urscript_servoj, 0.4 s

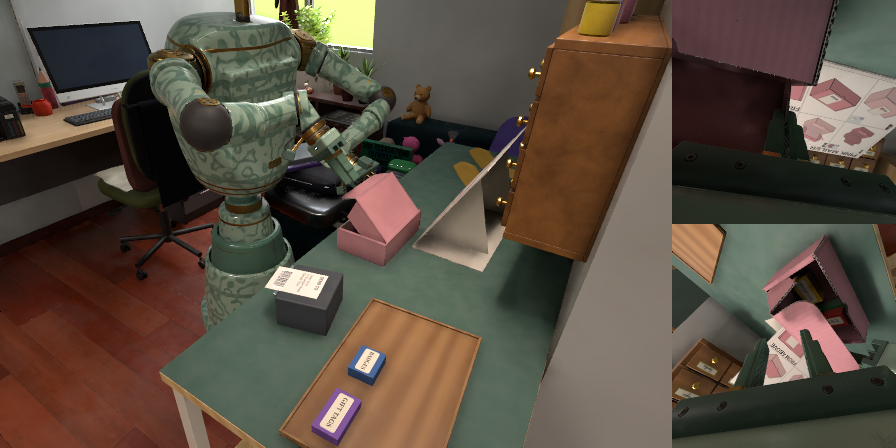R joints 93 35 -99 132 68 -100 69, 460 -80 200, 65 14 -75, -71 46 -53, 40. L joints 70 27 -114 116 16 -115 149, 494 91 109, 96 -1 -27, 1 100 0, 2. Torso joints 320. Base. Camera 926 -889 629, -45 73 -52, 84 54 2
servoj([1.6179, 0.6083, -1.7256, 2.3100, 1.1902, -1.7470, 1.2038]) # right
rq_move(162) # right
servoj([1.2297, 0.4735, -1.9889, 2.0161, 0.2873, -2.0094, 2.5984]) # left
rq_move(250) # left
set_torso([0.320])
set_base([0.000, 0.000, 0.0000])

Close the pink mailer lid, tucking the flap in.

servoj([1.6969, 0.3933, -1.7233, 2.1124, 1.4607, -1.7746, 0.9695]) # right
servoj([1.2300, 0.4720, -1.9862, 2.0141, 0.2951, -2.0081, 2.5954]) # left
rq_move(255) # left
